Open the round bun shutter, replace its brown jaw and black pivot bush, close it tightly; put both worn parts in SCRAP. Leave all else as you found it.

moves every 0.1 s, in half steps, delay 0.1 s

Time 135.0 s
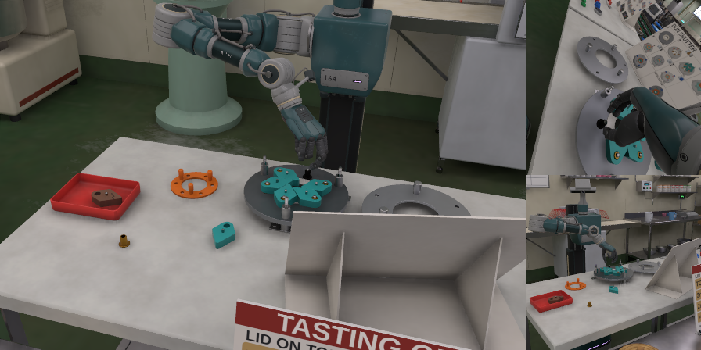C532 R531658523500600500569500428027t515526625i524568626m506568626r490540566l479539560e445596582

R502528502
R502522502
R502516502
hold
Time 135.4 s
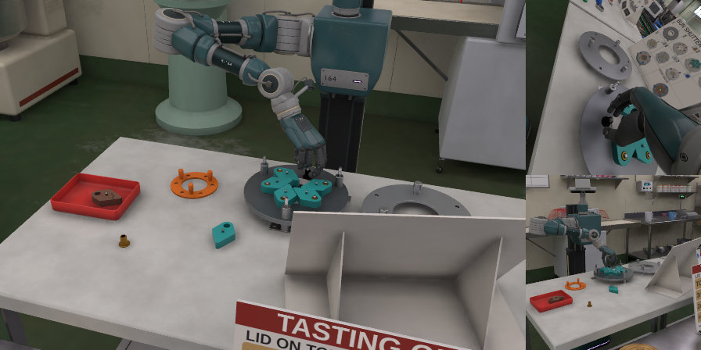C532 R530664523500600500569501428027t515526625i524568626m506568626r490540566l479539560e445599581

hold
hold
Rt500507500i500494500m500495500
hold
Ri500494500m500494500
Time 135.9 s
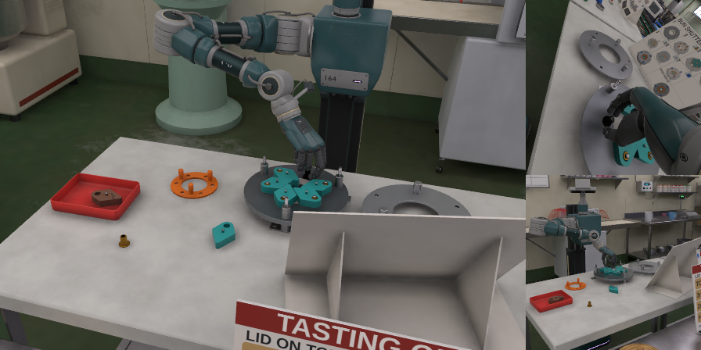C532 R530666523500600500569500428025t515527625i524567626m506567626r490540566l479539560e445599580

Rt500505500i500494500m500494500
Rt500505500i500494500m500494500
Rt500505500i500494500m500494500
Rt500505500i500493500m500494500
